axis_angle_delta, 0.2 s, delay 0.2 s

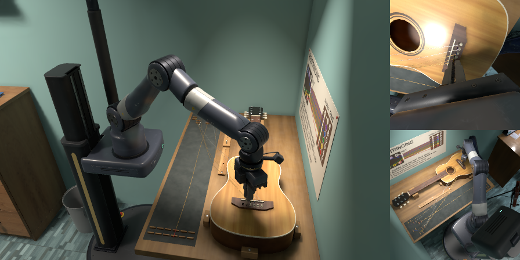R 580 -282 130, 0 1 -100, 57 -82 -1, 5. Base. Camera 569 -975 816, -18 82 -54, 98 19 -4

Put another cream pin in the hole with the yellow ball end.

position: 0.1 0.1 -0.3; rotation: -0.58 0.43 0.69 0.7; gripper: 0.0
base: 0.0 0.0 0.0
